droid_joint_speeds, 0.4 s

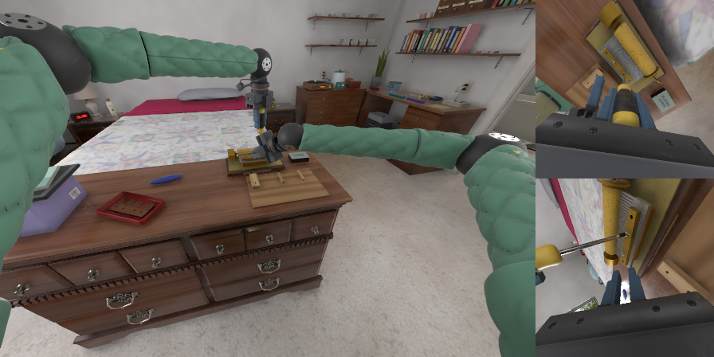R joints 91 45 -92 116 56 -43 -46, 804 -23 113, 60 56 -58, -42 -39 -82, 14. L joints 115 15 -108 77 116 -85 101, 864 -51 215, 0 0 -100, 70 -71 0, 29. Torso joints 450. Base. Head -6 35. Camera 143 -10 462, 81 -8 -58, -10 -100 0

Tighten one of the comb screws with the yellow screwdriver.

[0.00, 0.00, 0.00, 0.00, 0.00, 0.00, 0.00, 0.87, -0.14, 0.05, 0.22, 0.01, -0.18, -0.13, -2.01, 1.00, 0.000, 0.000, 0.000, 0.000, 0.00, 0.00]
